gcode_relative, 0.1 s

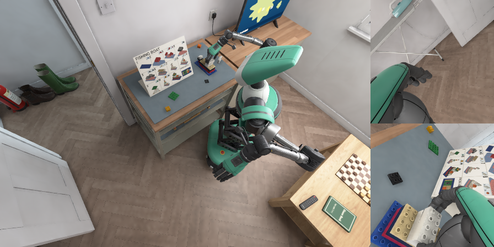R 361 -391 110, 14 -6 -99, 68 74 5, 57, tips 16 11 125, 23 84 126, 6 84 125, -10 43 57, -22 42 51. L 244 500 265, 0 1 -100, -77 -64 0, 96, tips 15 12 123, 21 -106 124, 4 -106 125, -13 -107 122, -28 -104 102. Base. Camera 436 716 1054, 4 -46 -88, -99 -16 4

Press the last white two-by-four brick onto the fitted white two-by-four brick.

T1 G91 G1 X-0.6 Y-0.5 Z-0.5 A0.0 B0.0 C0.0 S42.2
T1 M100 (ring) 0.1 -0.1 -1.1
